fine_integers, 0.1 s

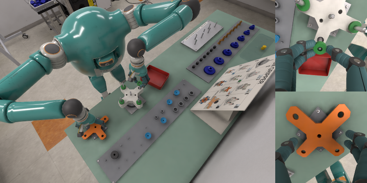R 422 -262 47, 0 0 -100, -58 -81 0, 99, tips 0 -58 146, 12 58 147, -12 58 147. L 397 55 142, 1 0 -100, -90 -44 -1, 20, tips 0 18 145, 12 -19 146, -12 -19 146. Base. Camera 745 -158 756, -43 25 -87, 57 82 -5
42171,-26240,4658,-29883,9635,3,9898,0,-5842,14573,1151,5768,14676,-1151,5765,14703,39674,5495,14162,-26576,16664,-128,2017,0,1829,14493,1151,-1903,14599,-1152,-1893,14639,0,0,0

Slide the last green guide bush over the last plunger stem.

42170,-26246,4657,-29883,9636,3,9947,0,-5867,14568,1152,5804,14671,-1151,5803,14697,39674,5495,13662,-26572,16675,-135,515,0,1199,14253,1151,-1408,14466,-1152,-1315,14486,18,5,-1
